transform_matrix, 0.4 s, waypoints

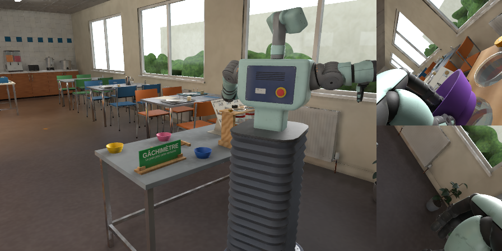R 414 -340 372, 0 0 -100, 100 0 0, 26, tips 13 21 104, 18 59 105, 3 59 105. L 565 245 311, 34 27 -90, -69 -57 -44, 1, tips 13 -31 103, 17 -45 105, 4 -44 105. Base. Camera -1361 -421 621, 80 55 -25, 57 -82 -1
right matrix: 0.001 1.000 0.000 0.414 1.000 -0.001 0.003 -0.340 0.003 0.000 -1.000 0.372; gripper: 0.026; thumb: 0.013 0.021 0.104; index: 0.018 0.059 0.105; middle: 0.003 0.059 0.105
left matrix: 0.635 -0.693 0.342 0.565 -0.773 -0.574 0.271 0.245 0.008 -0.436 -0.900 0.311; gripper: 0.001; thumb: 0.013 -0.031 0.103; index: 0.017 -0.045 0.105; middle: 0.004 -0.044 0.105
base: 0.000 0.000 0.000

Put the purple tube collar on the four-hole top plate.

right matrix: 0.001 1.000 0.000 0.414 1.000 -0.001 0.002 -0.340 0.002 0.000 -1.000 0.372; thumb: 0.012 0.020 0.104
left matrix: 0.635 -0.690 0.348 0.565 -0.773 -0.569 0.282 0.245 0.004 -0.448 -0.894 0.307; gripper: 0.000; thumb: 0.015 -0.060 0.088; index: 0.016 -0.025 0.095; middle: 0.004 -0.030 0.096
